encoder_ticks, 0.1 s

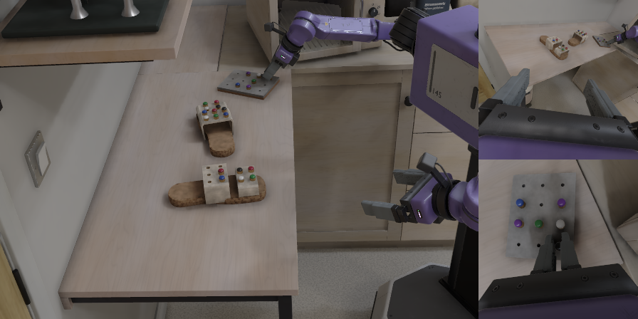R joints 125 140 64 123 26 86 4, 313 -632 36, 43 -38 -82, -65 -76 0, 14. L joints 152 1 -30 104 113 -110 89, 517 248 255, 29 -88 -38, -93 -35 9, 94. Torso joints 761. Camera 1109 972 1024, -31 -74 -59, -90 43 -7
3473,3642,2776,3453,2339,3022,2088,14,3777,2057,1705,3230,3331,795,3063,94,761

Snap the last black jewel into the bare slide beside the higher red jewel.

3471,3639,2784,3455,2343,3029,2086,0,3777,2057,1705,3230,3331,795,3064,94,761
